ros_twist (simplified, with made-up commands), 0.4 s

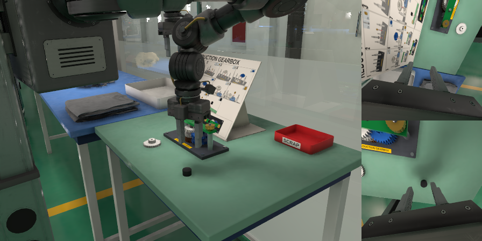R 316 -189 894, 0 0 -100, 30 -95 0, 45. L 547 186 1088, 0 0 -100, -100 10 0, 44. Base. Camera -143 -775 1220, 56 76 -33, 80 -60 -5

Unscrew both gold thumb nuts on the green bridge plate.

right_twist: {linear: {x: 0.105, y: 0.042, z: 0.072}, angular: {x: 0.00, y: -0.01, z: -2.13}}
right_gripper: {position: 0.045}
left_twist: {linear: {x: -0.057, y: -0.088, z: -0.063}, angular: {x: 0.00, y: 0.00, z: -2.20}}
left_gripper: {position: 0.044}
cmd_vel: {linear: {x: 0.000, y: 0.000}, angular: {z: 0.000}}
